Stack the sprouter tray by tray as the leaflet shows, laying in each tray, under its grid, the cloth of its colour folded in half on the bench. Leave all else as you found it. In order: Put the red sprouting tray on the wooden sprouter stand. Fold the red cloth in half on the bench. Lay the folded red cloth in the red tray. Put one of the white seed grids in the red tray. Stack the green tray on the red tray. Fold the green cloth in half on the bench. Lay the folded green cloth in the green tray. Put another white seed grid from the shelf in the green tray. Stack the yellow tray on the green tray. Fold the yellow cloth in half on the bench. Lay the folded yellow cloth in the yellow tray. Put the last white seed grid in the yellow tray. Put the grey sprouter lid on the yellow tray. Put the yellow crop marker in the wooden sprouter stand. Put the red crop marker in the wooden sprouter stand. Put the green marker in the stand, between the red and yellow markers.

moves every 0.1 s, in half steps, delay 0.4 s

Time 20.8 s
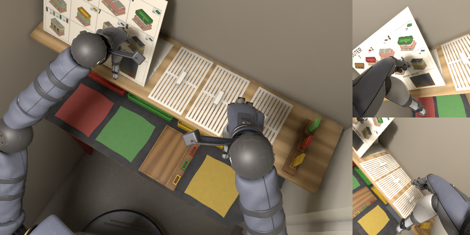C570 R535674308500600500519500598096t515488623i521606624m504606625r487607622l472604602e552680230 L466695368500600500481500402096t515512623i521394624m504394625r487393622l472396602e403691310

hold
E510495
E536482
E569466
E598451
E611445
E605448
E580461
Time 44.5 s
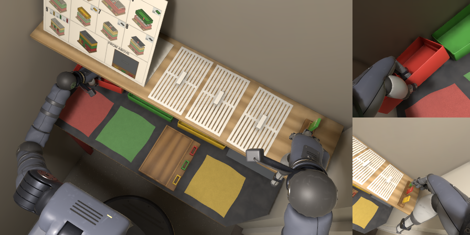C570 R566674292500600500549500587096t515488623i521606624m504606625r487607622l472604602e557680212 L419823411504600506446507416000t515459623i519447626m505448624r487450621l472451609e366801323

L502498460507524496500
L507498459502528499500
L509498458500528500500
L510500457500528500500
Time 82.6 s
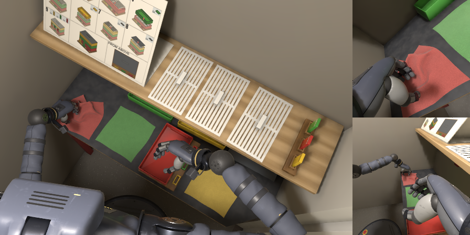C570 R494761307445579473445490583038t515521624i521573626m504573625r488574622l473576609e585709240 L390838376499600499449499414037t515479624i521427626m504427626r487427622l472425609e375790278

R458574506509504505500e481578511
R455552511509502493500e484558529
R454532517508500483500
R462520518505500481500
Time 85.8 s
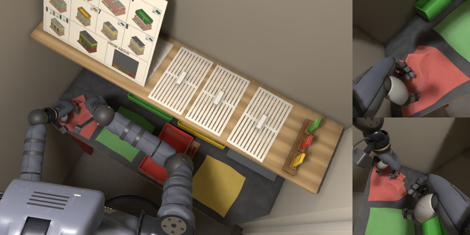C570 R426803365499600500442500582038t515521624i521573626m504573625r488574622l473576609e510768306 L390838375499600499449499414037t515479624i521427626m504427626r487427622l472425609e375790278

R500524498e498526500 Le498524502
R500528500e500530500 Le496528503
R500532500e500534502 L500498500e494534503
R500536500e500538502 Le495538505
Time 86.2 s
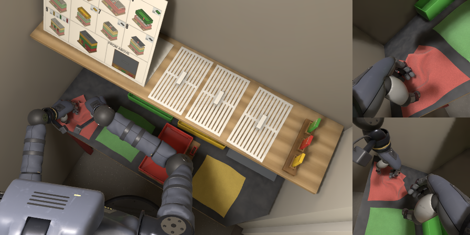C570 R426805366499600500442500582038t515521624i521573626m504573625r488574622l473576609e510769306 L390838375499600499449499414037t515479624i521427626m504427626r487427622l472425609e375791278

R502540500e498540500 Le495538507
R502540500e498540500 Le495538507
R500540500e498540500 Le495538509
R500538500e498540502 Le495538509
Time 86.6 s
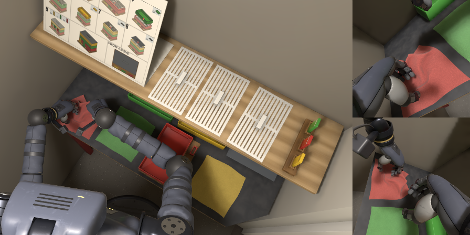C570 R426811365499600500442500582038t515521624i521573626m504573625r488574622l473576609e510775306 L390838375499600499449499414037t515479624i521427626m504427626r487427622l472425609e374797278

R500536500e498536502 L500500500e495536509
R500532500e498532502 Le497530508
R500526500e498526500 L500500500e497524508
R500520500e498520500 Le497518507
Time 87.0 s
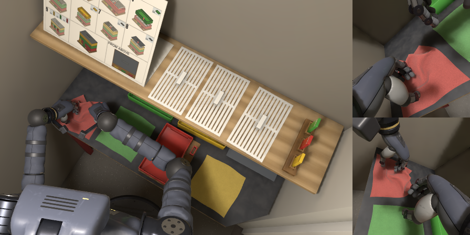C570 R426820365499600500442500582038t515521624i521573626m504573625r488574622l473576609e510784306 L390838375499600499449499414037t515479624i521427626m504427626r487427622l472425609e373805279

R500514498e500514500
R500508498e500508500
hold
hold
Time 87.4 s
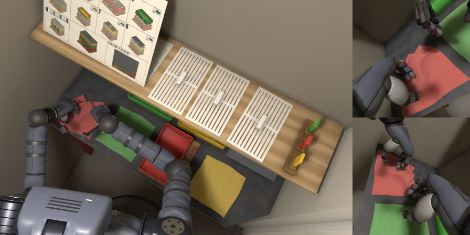C570 R426827366499600500442500582038t515521624i521573626m504573625r488574622l473576609e509791306 L390838376499600499449499414037t515479624i521427626m504427626r487427622l472425609e373812281

R493502505500502498500 L497502508
R484506512 L492502517
R470510518500504500500 L488500528
R465516523500506500500e466484515 L485498537
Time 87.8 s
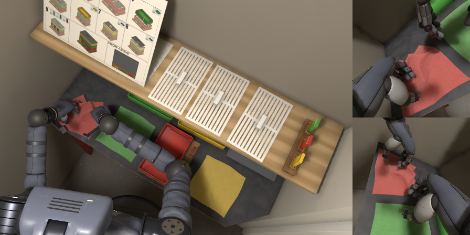C570 R426828365499600500442500582038t515521624i521573626m504573625r488574622l473576609e510793306 L390838376499600499449499414037t515479624i521427626m504427626r487427622l472425609e372814282

R463520522500506500500e467476523 L485498537
R467526521500506500500e469474523 L486500532502498500500
R470532518500508500500e468476519 L490500526
R474536516500508500500e470478516 L491502522
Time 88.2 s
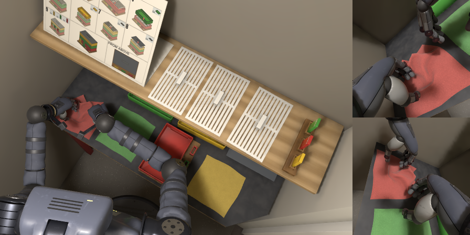C570 R422830368500600499444500583038t515521624i521573626m504573625r488574622l473576609e505793307 L388838380499600499449499414037t515479624i521427626m504427626r487427622l472425609e372813285

R479540511e475484512 L492516515
R487540510e483486509 L495530509
R495532505502500500500e489490508 L501532504
R498522502e495494505 L502526500
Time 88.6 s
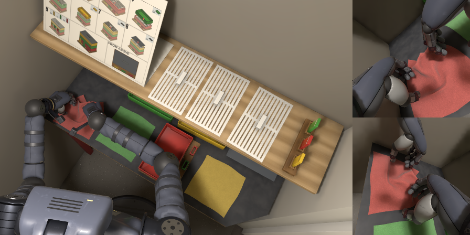C570 R415836373500600499449501586038t515521624i521573626m504573625r488574622l473576609e498787311 L386838387500600499450499413037t515479624i521427626m504427626r487427622l472425609e371810291

R498512500500500500500 L500514498
hold
R500500498 L500500500
hold
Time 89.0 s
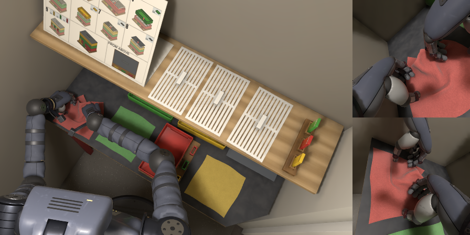C570 R412843375501600500450501586038t515521624i521573626m504573625r488574622l473576609e494784313 L385843389500600499450499413037t515479624i521427626m504427626r487426622l472425609e372810292

hold
R502504500 L500502500
R500506500 L500506500
R500508500r500499500 L500508500
R500510498 L500508500
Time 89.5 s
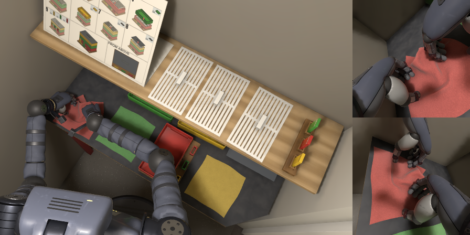C570 R412844374501600499450501586038t515521624i521573626m504573625r488574622l473576609e494784314 L385845388500600500450500413037t515479624i521427626m504427626r487426622l472425609e372810292

Li500499500
Lm499499500
hold
Rr500501500 L500508498
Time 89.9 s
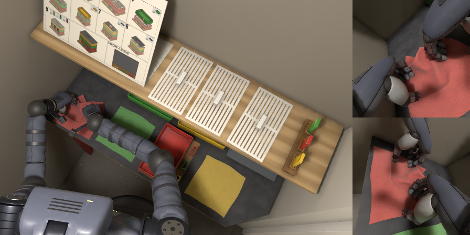C570 R412845375501600500450500587038t515521624i521573625m504573625r487573622l473576609e493784313 L385845389500600500450500413037t515479624i521428626m504428625r487426622l472425609e372810292

Li501498500
Ri501499500 Lm500498500
hold
Rt500503500i500495500m500496500r500496500l500496500 L500508500t501496500i500503500m500504500r500504500l500504500
Rt500504500m500495500r500495500l500495500 Lt500495500i500504500r500505500
Ri500495500r500495500l500495500 Lr500505500l500505500
Rt500505500i500494500m500495500r500495500l500495500 Lt500495500i500505500m500505500r500505500l500505500
Ri500493499m500495500r500495500l500495500 Lt500494500m500505500r500505500l500506500
Rt500505500i500492499m500495500r500495500l500495500 Li500506500m500505500r500505500l500506500
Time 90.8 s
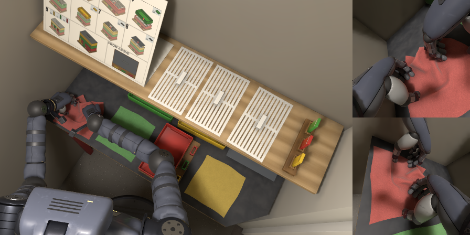C570 R412845375500600500450500587037t515521624i521573625m504573625r487573622l473575609e493784313 L385845388500600500450500413037t515479624i521427625m504427625r487427622l472426609e372810291

Rt500505500i500497499m500495500r500495500l500495500 Lt500494500i500501500m500505500r500505500l501506500
Rm500495500r500495500l500495500 Lt500493499m500505500r500505500l501506500
Rt501506500m500495500r500495500l500495500 Lt500494499m500505500r500505500l500506500
R500508502t501506500m500495500r500495500l500495500 Lt500494499m500505500r500505500l500506500
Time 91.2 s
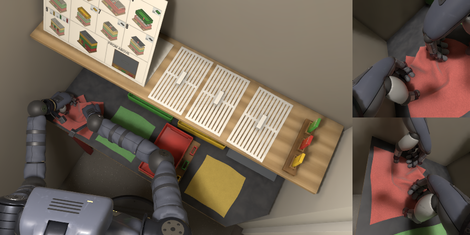C570 R412845375500600500450500587030t515524624i521572626m504566625r487567622l472568609e493784313 L385845389500600500450500413030t515476625i521429626m504433625r487434622l472432609e372810292

Rt501504499m500494499r500495500l500495500 Lm500505500r500505500l500506500
Rt501502499m500494499r500495500l500495500 Lt500497500m500505500r500505500l500506500
Rt501502499m500495500r500494500l500495500 Lt500497501m500505500r500505500l500506500
Rm500496500r500494500l500495500 Lt500497501m500506500r500505500l500506500
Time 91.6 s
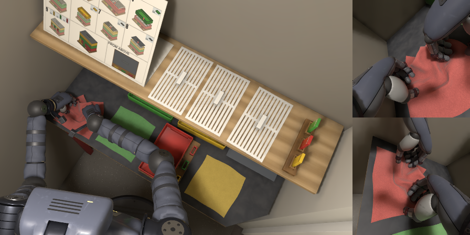C570 R412845374500600500450501586024t514526625i521569625m504561626r487560622l472562609e493784313 L385845389500600501450500413022t515470624i521428626m504439625r487440622l473440610e372810292

Ri500501500m500496500r500494500l500495500 Lt500496500r500506500
Rm500495500r500495500l501495500 Lt500493499m501501499r500506500
Rm500495500 Lt500493500
Rt501504500m500497500r500500499 Lt500495500
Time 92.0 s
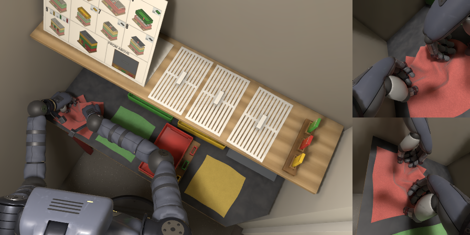C570 R412845374501600499450501586021t514525625i521569625m504555625r487554622l472556609e493784313 L385845389500600501450501413015t515466624i521429626m504444626r487446622l472447610e372810292

Rt502512498i500496500m500498499r500507500l500507500 Lt500495500
R502510500t502520495i500492499m500496498r500507500l500507500 Lt500494500
Rt503526492i500488498m501494497r500505500l500505500 Li500502500r500495500l500498500
Rt503522493i500489497r501500500 Lt501490496i500507499m500503499r500490500l500491500
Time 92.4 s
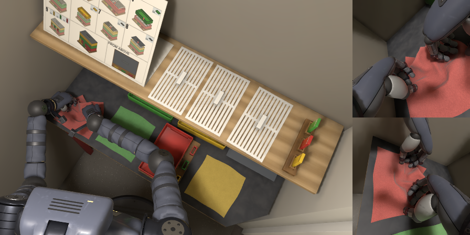C570 R412845374501600499450501586019t514525624i521569625m504551625r487548622l472551609e493784313 L385845389500600501450500413009t515461624i521429626m504445626r487452622l472451610e372810292

Rm501494497r500498500l500498500 Lt502481492i500513497m500507497r500493500l500493500
R502508500i500494498 Lt503477490i499516496m500509497
Rr500498500l500498500
R502510500i499495499m500493498
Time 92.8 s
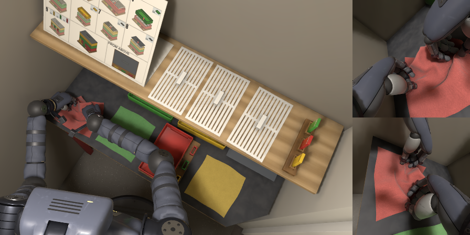C570 R412845374500600500450500586002t516540622i521565625m504548625r487554622l473556609e493784313 L385845388500600500450500413006t515457626i521428626m504444625r487453622l472451610e372810292

Rl500499500
Rt499510496r500499500l500499500
Rt500511496i500494498r500498500l500498500
hold
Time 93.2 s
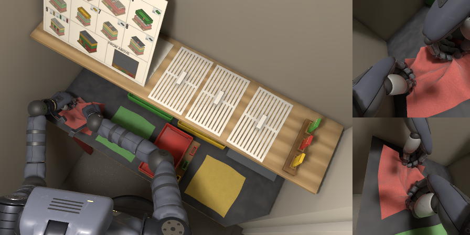C570 R412845375501600500450500586000t518544621i521560624m504548625r487552622l473554609e493784313 L385845389500600501450500413000t517450623i521434625m504445625r487446622l473444610e372810292

Rt500512496
Ri500493498
Rm501494497r500499500l500499500
R504510499 L498510498
Rt500512495i499492497r500499500l500499500
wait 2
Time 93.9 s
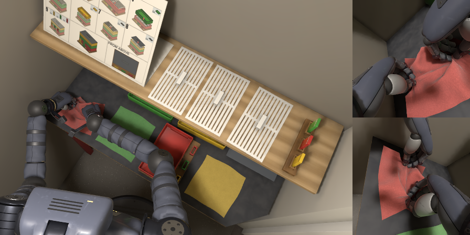C570 R412845375500600500449500586000t518545622i521560624m504547625r488549622l472551609e493784313 L385845389500600501450500414000t517449623i520434625m504445626r487446622l473444610e372810292

hold
R504500499 L495500497
R506488499e512488510 L495488497
R504468499e519472521 L498468500498498500500
R502452498e520462527 L500452500498498500500
R502448498e518460526 L500448498
R502448498e515466520 L498448498
R499448496e512474514 L496450499
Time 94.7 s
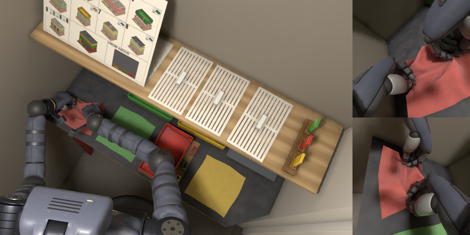C570 R412844374501600499450501586000t518545622i521560624m504547625r488548622l472550609e494783314 L385844388500600500450500413000t517449623i520435625m504448625r487446622l473444610e371810291

R499450494498500500500 L495450497
R499450494 L495450495
R497450490e509468517 L497448494
R497450490e509456521 L497450492
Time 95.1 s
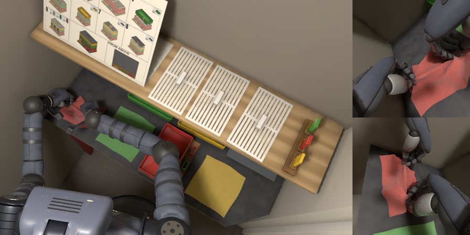C570 R413834374501600500450501587000t518545622i521560625m504547625r488548622l472550609e498775319 L385834388499600499451499413000t517449623i521435625m504448625r487446622l473444610e370809294

R497452490e506464515 L495452493
R497462490e503480508 L493460493
R497472490e501486506 L495472495
R499486496 L499488496
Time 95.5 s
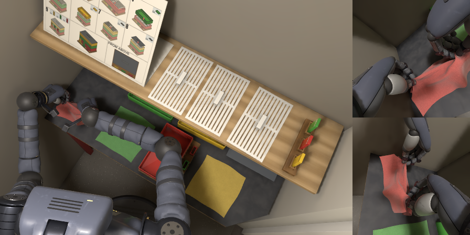C570 R412823372500600499450501587000t518545622i521560625m504547625r488548622l472550609e500770322 L384823387499600499451499413000t517449623i521435625m504448625r487446622l473444610e368807297

L500496500
hold
hold
hold
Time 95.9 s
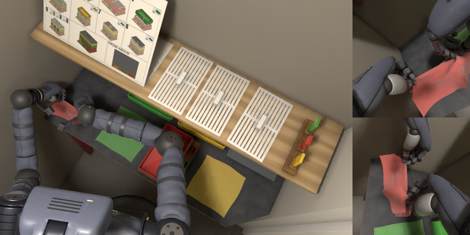C570 R412814371500600499450501587000t518546622i521560625m504547625r488548622l472550609e501765325 L383814386499600499451499413000t517449623i521435625m504448625r487446622l473444610e367806299

hold
hold
hold
hold
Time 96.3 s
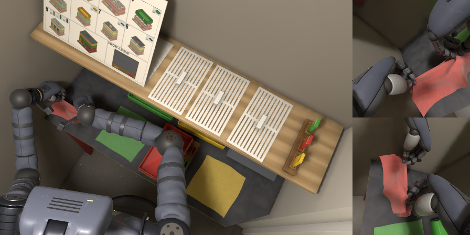C570 R412814371500600499450501587000t518546622i521560625m504547625r488548622l472550609e501764325 L383814386500600499451499413000t517449623i521435625m504448625r487446622l473444610e367806299

hold
hold
hold
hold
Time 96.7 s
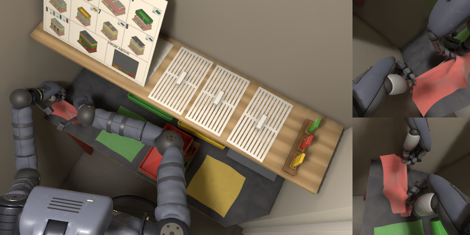C570 R412814371500600499450501587000t518546622i521560625m504547625r488548622l472550609e501764325 L383814386500600499451499413000t517449623i521435625m504448625r487446622l473444610e367806299

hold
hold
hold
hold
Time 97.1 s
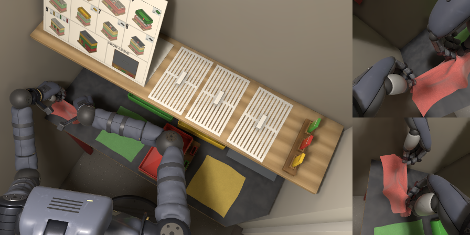C570 R412814370500600499450501587000t518546622i521560625m504547625r488548622l472550609e501764325 L383814386500600499451499413000t517449623i521435625m504448625r487446622l473444610e367806299

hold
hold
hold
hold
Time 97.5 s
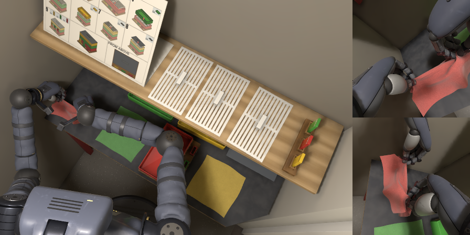C570 R411814370500600499450501587000t518546622i521560625m504547625r488548622l472550609e501764325 L383814386500600499451499413000t517449623i521435625m504448625r487446622l472444610e367806299

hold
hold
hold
R497500494 L497500494
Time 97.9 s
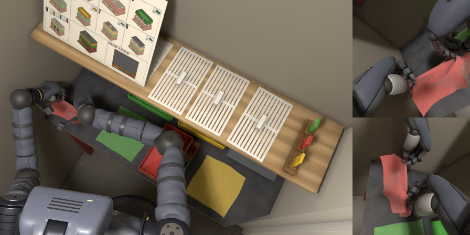C570 R411814370500600499450501587000t518546622i521560625m504547625r488548622l472550609e501764325 L383814386500600499451499413000t517449623i521435625m504448625r487446622l472444610e367806299

R492502489 L494502487
R487504482 L491506481
R487508478502500500500 L489510477
R489516481 L489516481
R495524491 L494524489
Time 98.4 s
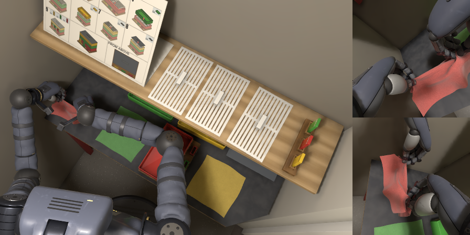C570 R411814370500600499450501587000t518546622i521560625m504547625r488548622l472550609e501764325 L382814385500600499451499413000t517449623i521435625m504448625r487446622l473444610e367806299

R500526500 L500526500
R505528507 L505528507
R508528511 L508528511
R508526513 L508528511
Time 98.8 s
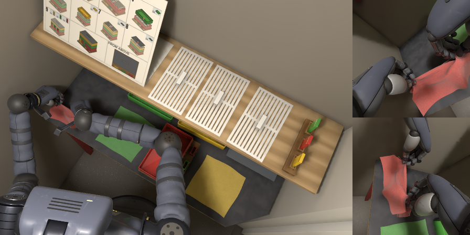C570 R409816366501600500450501587000t518546622i521560625m504547625r488548622l472550609e499766324 L380816381500600499451499413000t517449623i521435625m504448625r487446622l473444610e365807294

R508526515 L508526513
R510526517 L510524515
R510522517 L511522519
R511520519 L511520519
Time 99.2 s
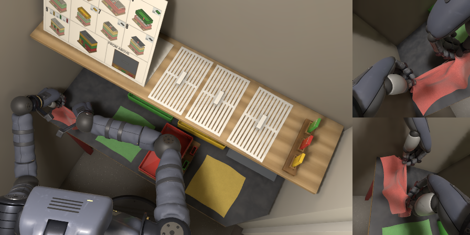C570 R409821367501600499450501587000t518546622i521560625m504547625r488548622l472550609e499769323 L381821382500600499451499413000t517449623i521435625m504448625r487446622l473444610e366808293

R511520521 L511518521502500500500
R511518519 L511518521
R510514517 L510514517
R508510513 L508508511
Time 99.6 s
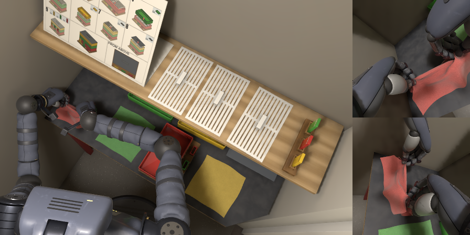C570 R411827371501600499450501586000t518546622i521560625m504547625r488548622l472550609e499771322 L383827385500600499451499413000t517449623i521435625m504448625r487446622l472444610e368809294

R505504505 L505504505
hold
hold
hold
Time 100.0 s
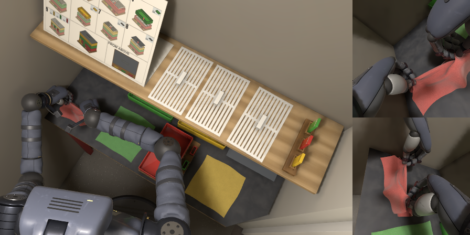C570 R413831375501600500450501587000t518546622i521560625m504547625r488548622l472550609e499772321 L385831389500600499451499413000t517449623i521435625m504448625r487446622l473444610e370808296

hold
hold
hold
hold
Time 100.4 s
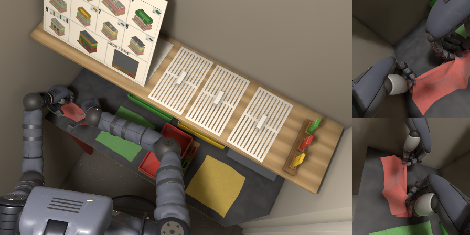C570 R414832376500600500450501587000t518546622i521560625m504547625r488548622l472550609e499772321 L386832390500600499451499413000t517449623i521435625m504448625r487446622l473444610e370808296

hold
hold
R500500502 L500500500
R503502506e499492504 L503502506
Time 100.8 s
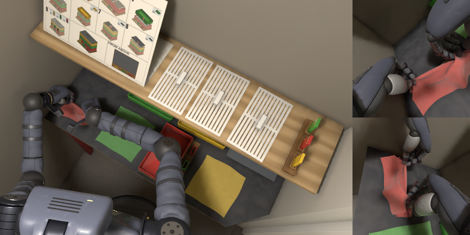C570 R414832376500600500450501587000t518546622i521560625m504547625r488548622l472550609e499772321 L386832390500600499451499413000t517449623i521435625m504448625r487446622l473444610e370808296

R505506509 L506506511
R510512517 L509512517
R513516520 L511516521
R516516524 L514516524
R513518522 L513518522e519496518
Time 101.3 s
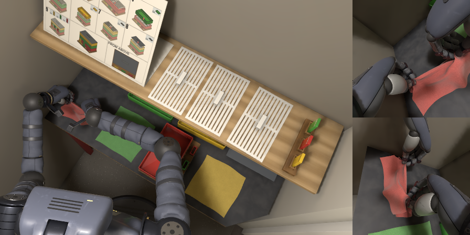C570 R414832376500600500450501587000t518546622i521560625m504547625r488548622l472550609e499772321 L386832391500600499451499413000t517449623i521435625m504448625r487446622l472444610e370808297

R513518522 L513518522
R513520520 L513518520
R513520520 L511520521
R511520519 L511520519
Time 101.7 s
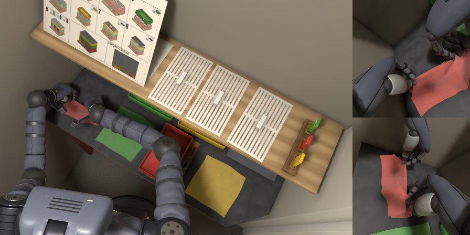C570 R417835380501600499450501587000t518546622i521560625m504547625r488548622l472550609e499772321 L388835395500600499451499413000t517449623i521435625m504448625r487446622l473444610e372807300

R508518515 L510518515
R506514511 L508512511
L503506506
hold
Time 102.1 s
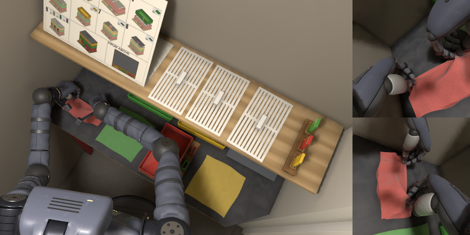C570 R419839385500600499450501587000t518546622i521560625m504547625r488548622l472550609e497773321 L391839400500600499451499413000t517449623i521435625m504448625r487446622l473444610e376806303

hold
R502500500
Rm501494497 Lt500485493
R499502496t499503498i500496499m501501499r499505501l499505501 L499502496t500495497i500506499m500499499r500496500l499496500
